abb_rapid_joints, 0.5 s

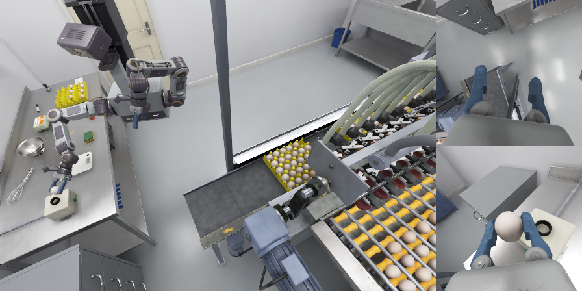R joints 133 89 24 113 1 45 100, 463 -460 1044, 86 -35 -36, -38 -93 1, 39. L joints 160 21 68 84 77 -62 56, 341 90 1338, 18 -31 -93, -95 21 -25, 72. Torso joints 548. Base. Camera 1025 426 1937, -62 0 -78, 11 99 -8
T_ROB_R: MoveAbsJ [133.1,88.7,24.0,113.4,0.5,44.5,99.6], vmax, fine, tool0;
T_ROB_R: g_MoveTo 39.0;
T_ROB_L: MoveAbsJ [159.8,20.7,67.8,84.4,77.3,-62.5,55.8], vmax, fine, tool0;
T_ROB_L: g_MoveTo 72.0;
Set_torso [547.9];
Set_base [0.0,0.0,0.0];

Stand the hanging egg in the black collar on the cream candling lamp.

T_ROB_R: MoveAbsJ [114.3,76.5,15.3,94.3,-29.3,40.4,106.1], vmax, fine, tool0;
T_ROB_R: g_MoveTo 35.1;
Set_base [-0.1,0.2,0.0];
